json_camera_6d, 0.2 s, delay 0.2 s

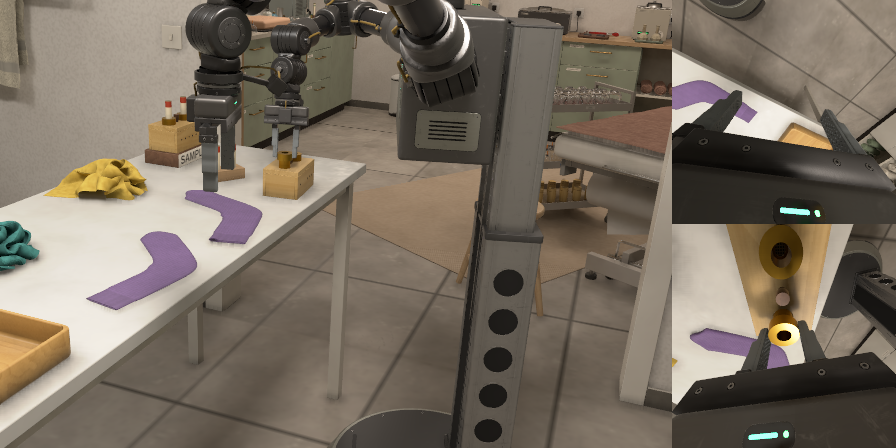R -132 -184 1927, -6 99 13, 100 6 -4, 39. L -176 -79 1126, -5 94 34, -7 34 -94, 110. Base. Camera 601, 5 -94 -34
{"right": {"position": [-0.132, -0.184, 1.927], "rotation": [0.044, -0.131, 0.990, 0.997, 0.064, -0.036], "gripper": 0.039}, "left": {"position": [-0.176, -0.079, 1.126], "rotation": [0.997, 0.066, -0.047, -0.067, 0.337, -0.939], "gripper": 0.110}, "base": [0.000, 0.000, 0.000]}

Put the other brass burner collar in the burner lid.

{"right": {"position": [-0.132, -0.181, 1.928], "rotation": [0.044, -0.131, 0.990, 0.997, 0.065, -0.036], "gripper": 0.029}, "left": {"position": [-0.176, -0.079, 1.126], "rotation": [0.997, 0.066, -0.047, -0.067, 0.337, -0.939], "gripper": 0.110}, "base": [0.000, 0.000, 0.000]}
